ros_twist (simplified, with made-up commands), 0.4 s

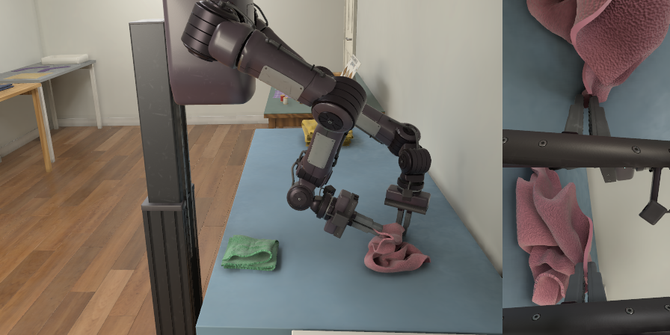R 446 -105 866, 91 -16 -38, 37 -6 93, 3. L 536 31 797, -10 4 -99, -92 37 11, 6. Base. Camera 257 -1270 1446, -10 94 -33, 100 9 -4

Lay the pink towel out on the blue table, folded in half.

right_twist: {linear: {x: 0.000, y: 0.000, z: 0.000}, angular: {x: 0.00, y: 0.00, z: 0.00}}
right_gripper: {position: 0.005}
left_twist: {linear: {x: -0.007, y: 0.004, z: 0.001}, angular: {x: 0.00, y: 0.00, z: 0.00}}
left_gripper: {position: 0.007}
cmd_vel: {linear: {x: 0.000, y: 0.000}, angular: {z: 0.000}}
